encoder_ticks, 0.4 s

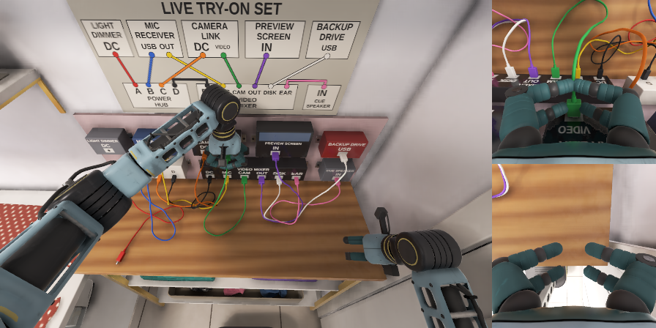R joints -30 18 13 137 22 -88 96, 338 -317 86, 35 -1 -94, -2 -100 0, 26, tips 19 -21 110, 19 21 109, -19 21 109, -19 -21 109. L joints 63 11 -57 72 52 -102 -42, 547 56 189, 7 0 -100, 1 100 0, 0, tips 19 5 108, 19 -6 108, -19 -15 108, -19 15 108. Torso joints 833. Base. Head 0 49. Camera 127 0 671, 66 0 -75, 0 -100 0
1706,2258,2199,3604,2293,1051,3138,26,19,-21,110,19,21,109,-19,21,109,-19,-21,109,2760,2174,1397,2871,2642,889,1566,0,19,5,108,19,-6,108,-19,-15,108,-19,15,108,833,0,0,2048,2049,2601

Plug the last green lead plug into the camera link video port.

1712,2260,2197,3598,2294,1049,3138,26,19,-21,110,19,21,109,-19,21,109,-19,-21,109,2776,2153,1396,2814,2639,906,1540,0,19,-4,100,19,7,97,-19,0,97,-19,0,97,833,0,0,2048,2049,2601
